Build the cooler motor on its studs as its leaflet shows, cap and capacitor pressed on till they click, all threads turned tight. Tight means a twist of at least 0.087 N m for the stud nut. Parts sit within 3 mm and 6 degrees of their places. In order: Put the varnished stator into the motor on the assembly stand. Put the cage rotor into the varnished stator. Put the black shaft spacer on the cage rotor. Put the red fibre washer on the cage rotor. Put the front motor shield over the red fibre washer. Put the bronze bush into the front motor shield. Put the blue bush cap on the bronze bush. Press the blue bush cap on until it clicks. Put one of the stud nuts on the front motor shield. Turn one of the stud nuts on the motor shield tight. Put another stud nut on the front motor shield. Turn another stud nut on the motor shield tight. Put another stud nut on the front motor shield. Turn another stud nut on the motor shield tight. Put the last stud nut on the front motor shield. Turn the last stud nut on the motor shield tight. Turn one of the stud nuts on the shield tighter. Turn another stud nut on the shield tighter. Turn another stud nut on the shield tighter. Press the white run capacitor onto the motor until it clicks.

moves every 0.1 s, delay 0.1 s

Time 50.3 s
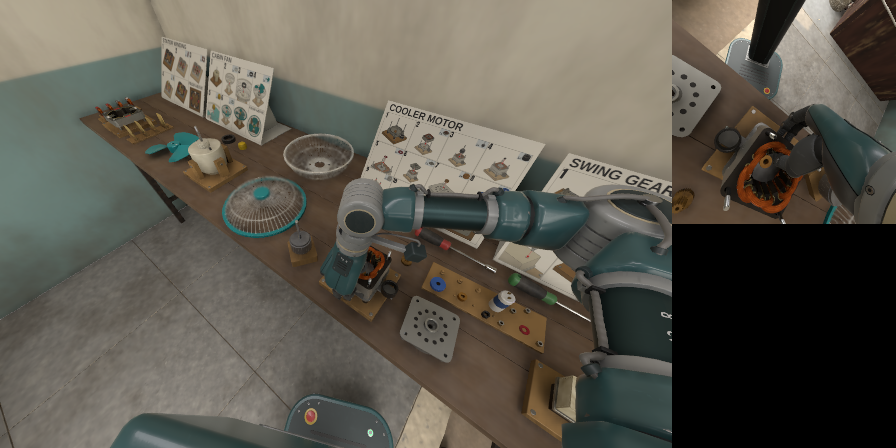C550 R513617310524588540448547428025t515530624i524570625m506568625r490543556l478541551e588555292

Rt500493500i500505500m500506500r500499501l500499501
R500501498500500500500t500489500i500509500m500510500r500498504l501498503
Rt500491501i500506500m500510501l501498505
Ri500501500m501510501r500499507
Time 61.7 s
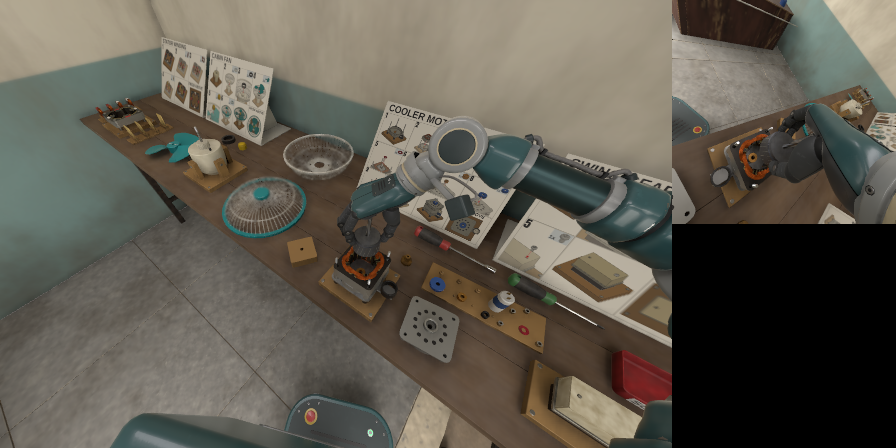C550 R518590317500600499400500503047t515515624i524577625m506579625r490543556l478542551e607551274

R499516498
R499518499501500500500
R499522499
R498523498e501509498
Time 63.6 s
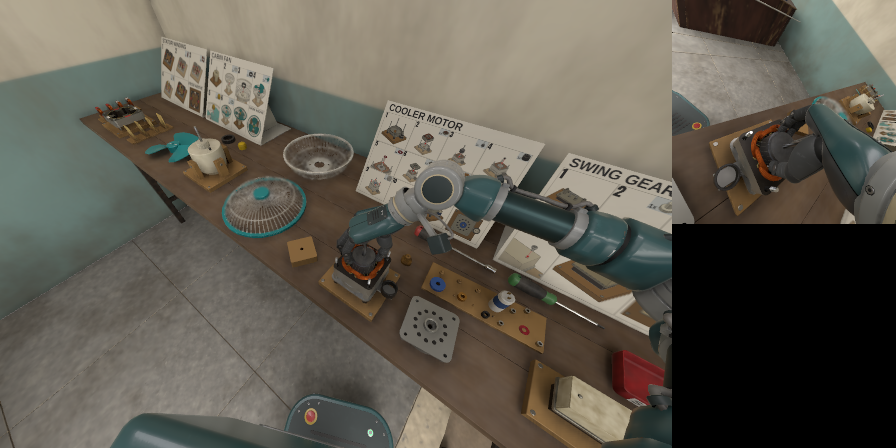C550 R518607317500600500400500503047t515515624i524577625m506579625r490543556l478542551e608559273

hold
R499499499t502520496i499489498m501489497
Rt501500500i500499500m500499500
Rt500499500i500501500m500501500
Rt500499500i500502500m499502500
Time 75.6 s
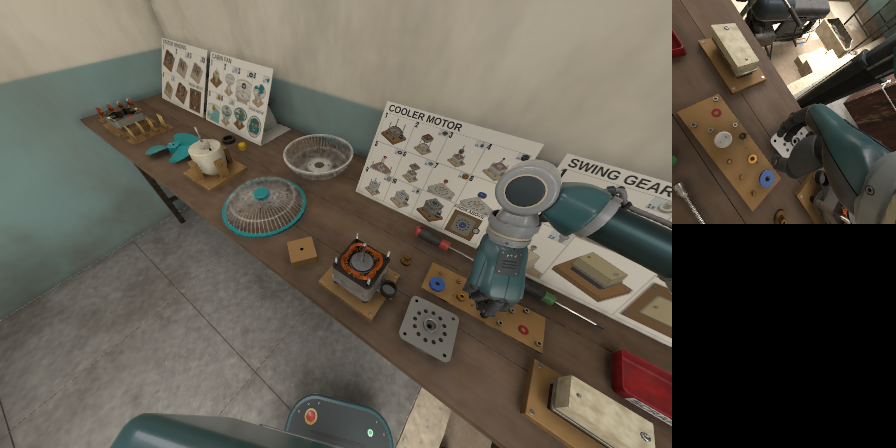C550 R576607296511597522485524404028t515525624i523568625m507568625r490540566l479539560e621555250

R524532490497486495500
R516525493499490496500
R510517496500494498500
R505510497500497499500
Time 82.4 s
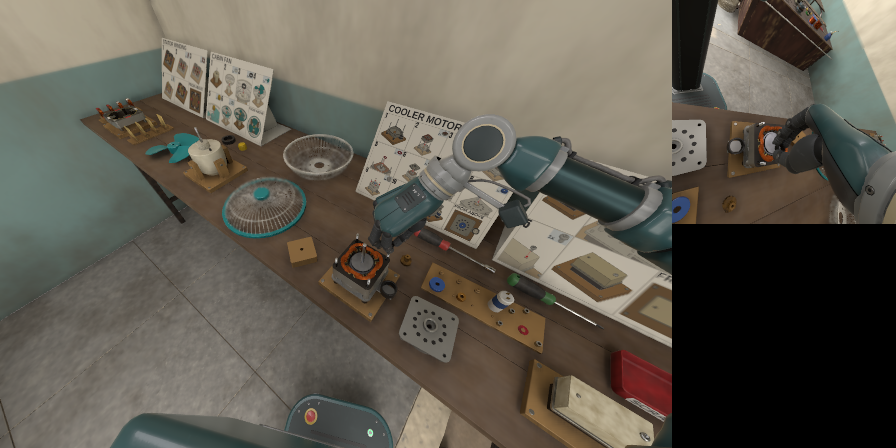C550 R526589315501599511405504469006t515533625i524552625m507557625r490542556l478542551e610551270

R482502506494510501500
R492505502498506501500
R497504500
hold
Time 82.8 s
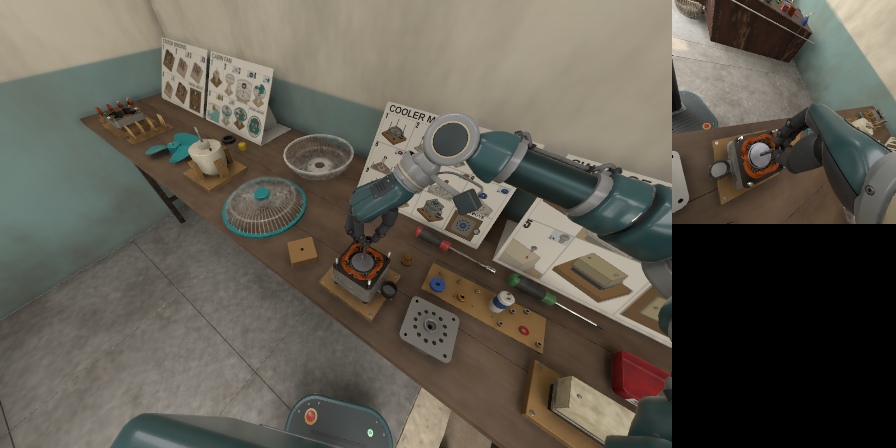C550 R518590317500600500401500485006t515533625i524552625m507557625r490542556l478542551e606551276

R498500500
hold
hold
hold
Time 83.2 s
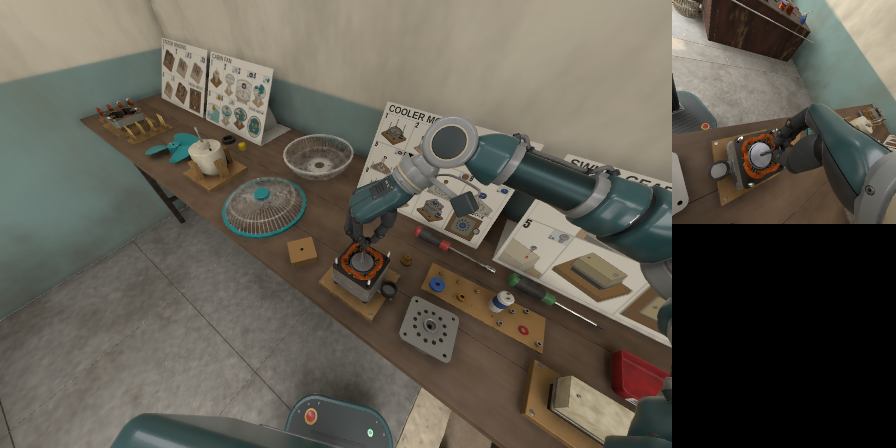C550 R518591318500600500401500486006t515533625i524552625m507557625r490542556l478542551e606551276

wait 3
R498505499e501499500
R498511499
R499516499
R499520499
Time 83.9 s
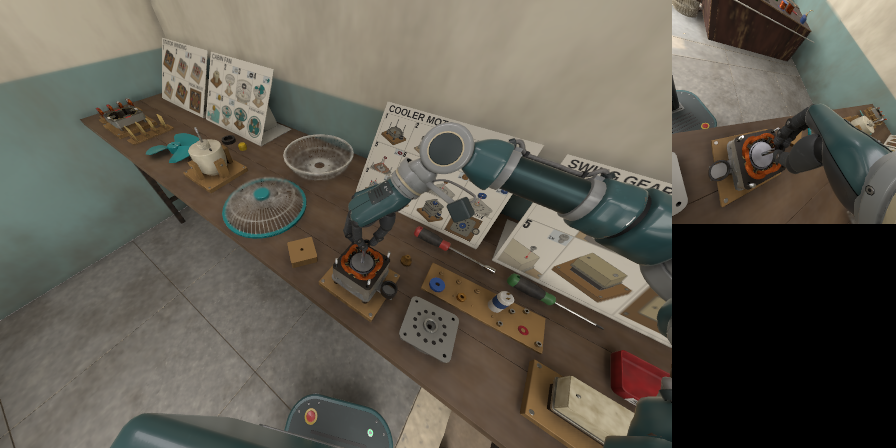C550 R518594318500600500401500486006t515533625i524552625m507557625r490542556l478542551e606551276

R499524499
R499526498t500509498i499497499m499494498r500501500
R499526498
R499523499t500510497m499493497
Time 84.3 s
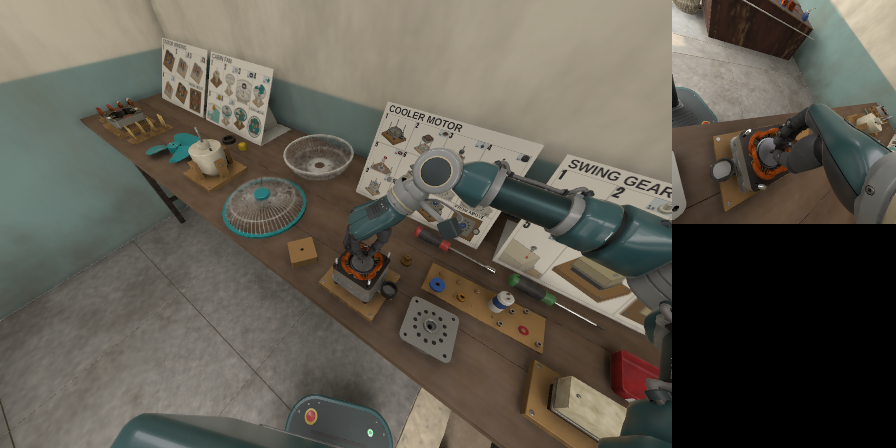C550 R518604317500600500401500486007t514533625i524553625m506557626r490542556l478542551e606556276

R499515499t501511496i499496498m500492496e501504499
R499507499t501512496i498495498
hold
hold
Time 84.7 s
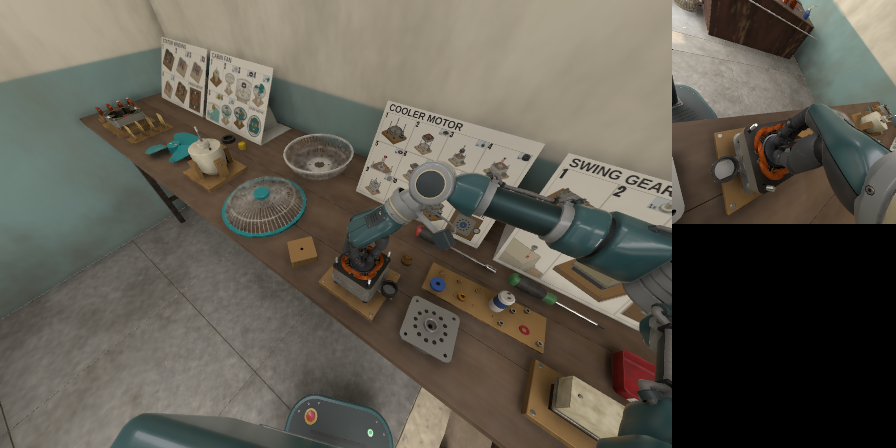C550 R518609317500600500401500486006t514533624i523553625m507557626r490543556l478542551e606558276

Rt501509498i499496499m499494498
Rt500503499i500499499m500498499
Rt500499500i500501500m500501500
Rt500499500
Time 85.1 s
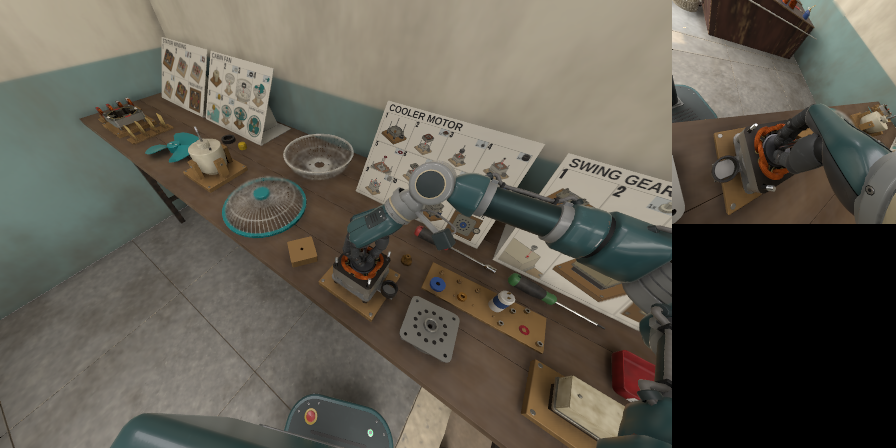C550 R518609317500600500401500486008t514533624i523553625m506558626r490543556l478542551e606558276

R499500499t500498500i500502500m500501500
Rt500498500i500503500m500502500
Rt501495500i500508500m500506499r500499501l500499501
Rt501493500i500512500m500510499r500498504l500500503
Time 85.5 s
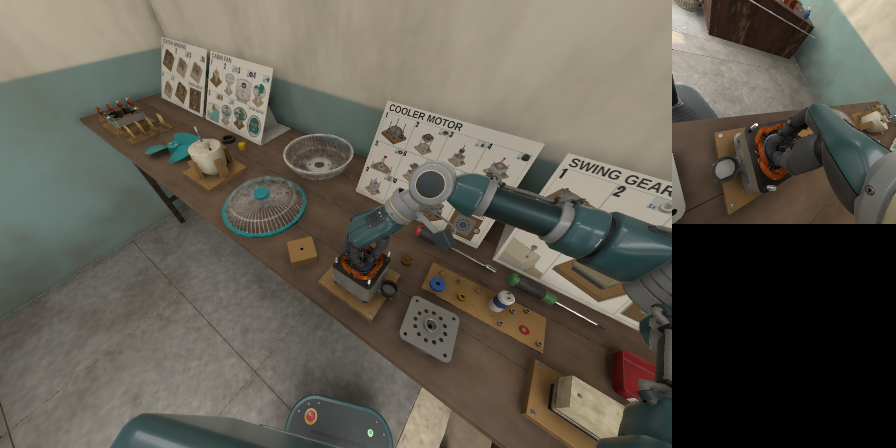C550 R518609317500600500401500486013t514530625i523556625m507561626r490543556l478542551e606558276

Rt501496500m500508499r500499504l500499503
Ri500506500m500504500r500499507l501497504
Rl501498504
Rm500499500r500499505l501499504
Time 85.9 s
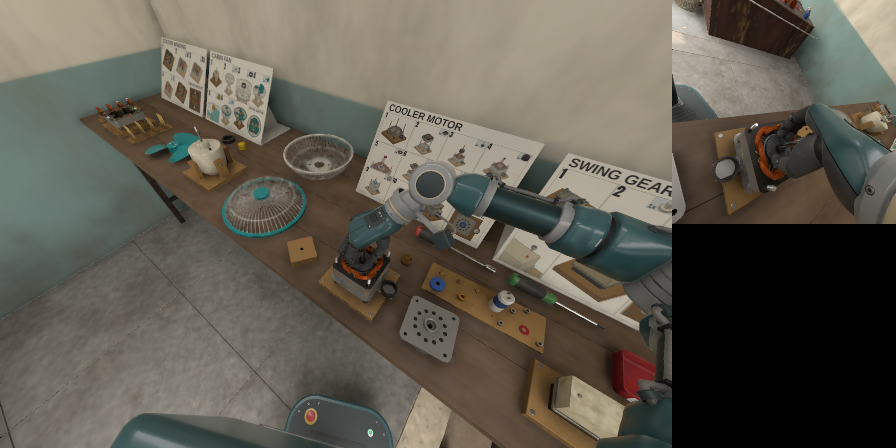C550 R518609317500600500401500486028t515526624i523567625m507569625r490541562l478539555e606558276

Rr500500502
Rr500500502
Rr500500501l500500501
hold
R499498499
R499494499
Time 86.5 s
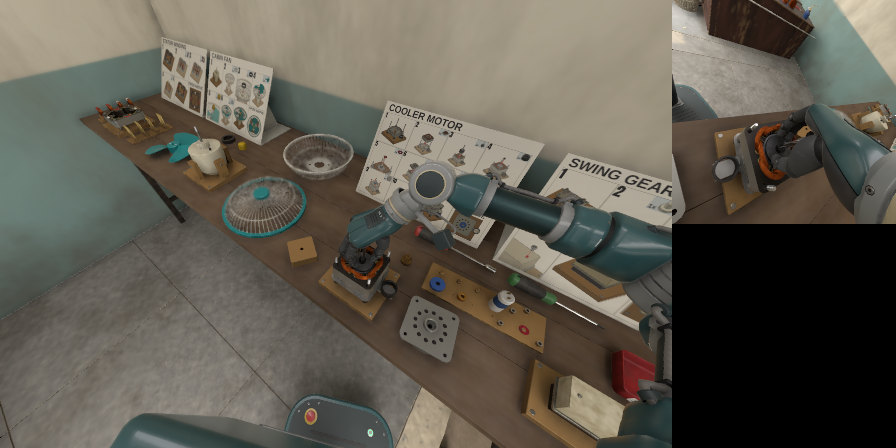C550 R518609317500600500401500486028t515525625i523568625m507568625r490540566l478539559e606558276

R499488499
R499474499
R499462499
R499462499
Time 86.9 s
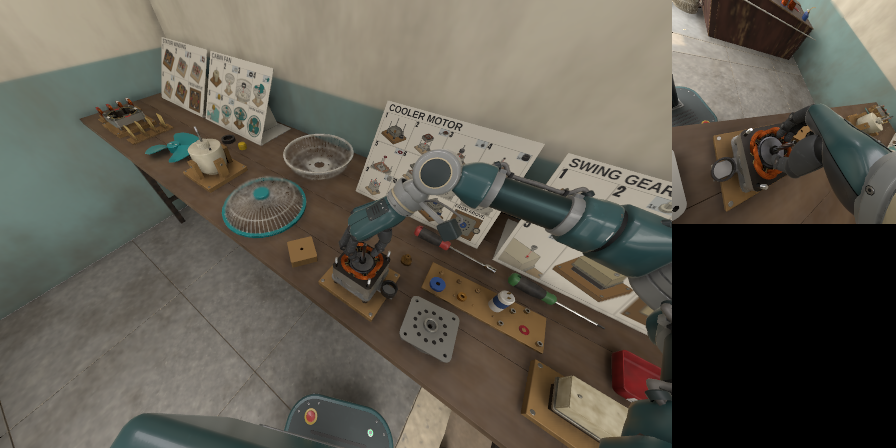C550 R518601317500600501401500486028t515525625i523568625m507568625r490540566l478539559e606556276

R499471499e499486502
R499481500
R498489500
R498495499
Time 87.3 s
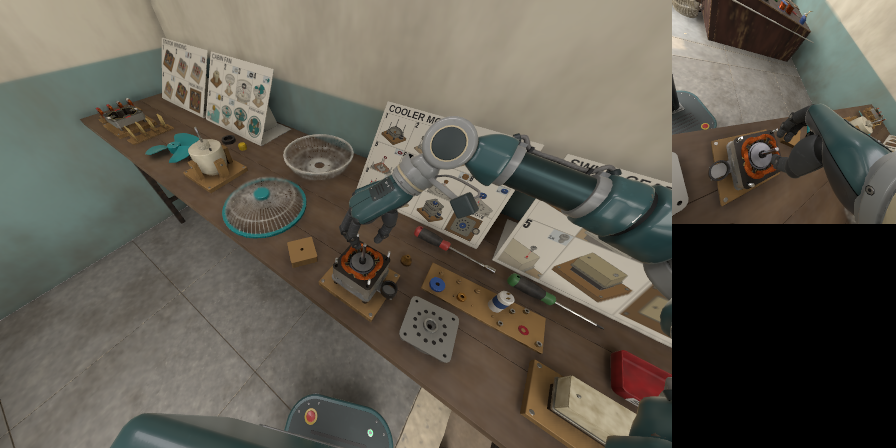C550 R518590317500600501401500486028t515525625i523568625m507568625r490540566l478539559e606551276

R499498499
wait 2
Ri500501501
Rt500496501i500506502m499496498
Rt500485502i498518503m498484487
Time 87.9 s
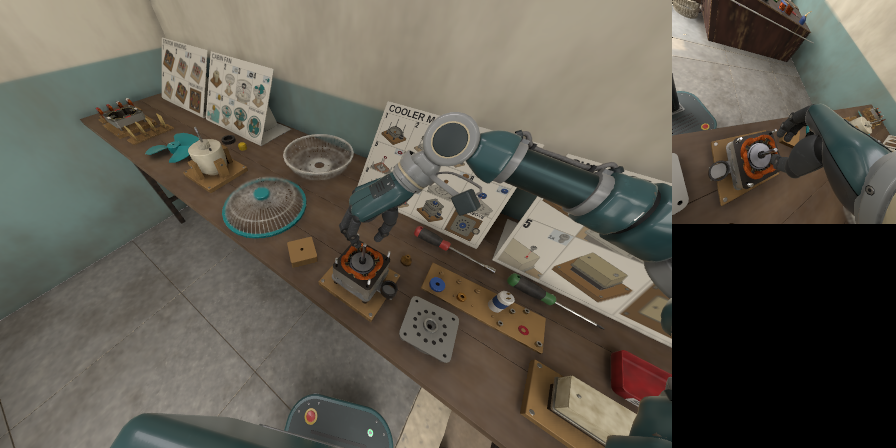C550 R518590317500600500401500486028t515525625i523569626m507568625r490540566l478539559e606550276

Rt500472501i495529500m499478470
Rt500468498i493529497m500481459
Rt500477496i494519495m501491466
Ri496509497m501497484
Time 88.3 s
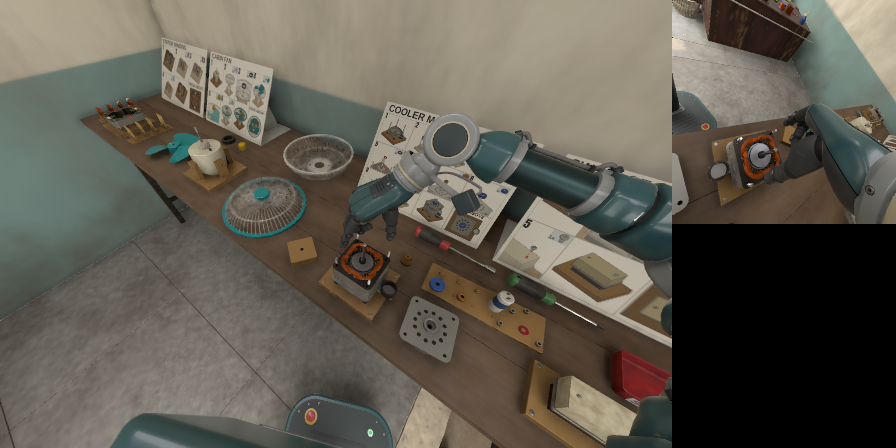C550 R518590317500600500401500486062t515495625i518600626m505544587r490540566l478539559e606550276

Rm501499494
Rm500500496
hold
R501499499t500508501i500497501m500501498
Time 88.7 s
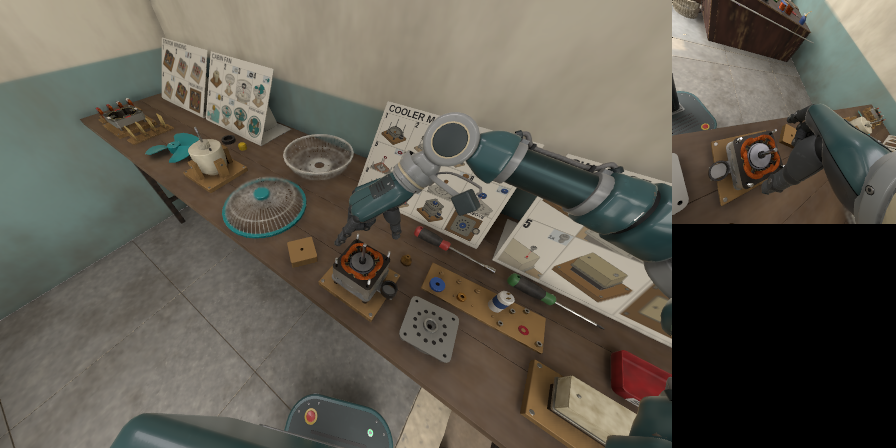C550 R518590317500600500401500486071t515488623i515606623m506543575r490540566l478539559e606550276

R510496494504503500500t500514502i500492502
R523494489509506500500t500515500i500489502
R538495483513508500500t500513493i500488500
R546498479515509501500t500512486i500489494e536501435
